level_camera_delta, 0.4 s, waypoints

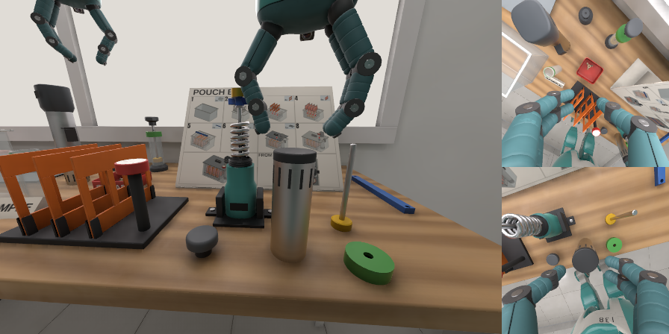R 49 -2 188, 0 100 0, 96 0 -29, 56, tips 0 -37 145, 12 36 146, -12 36 146. L -347 -138 399, 1 100 0, 85 -1 53, 32, tips 0 25 146, 12 -24 147, -12 -24 146. Base. Camera 165, 0 26 97, 100 0 0

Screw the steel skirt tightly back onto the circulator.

R500546499500500500501t500500500i500500500m500500500 L500500500500500500501t500500499i500499500m500500500 B500500500
